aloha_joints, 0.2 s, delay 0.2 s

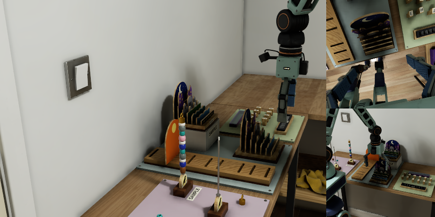R joints 26 19 -6 129 3 32 -38, 341 -193 138, 0 -1 -100, 6 -100 1, 138. Torso joints 397. Camera 89 1000 561, 47 -82 -32, -87 -49 -3
[0.452, 0.326, -0.110, 2.248, 0.054, 0.565, -0.665, 1.00, 0.397]

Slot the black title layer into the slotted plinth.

done
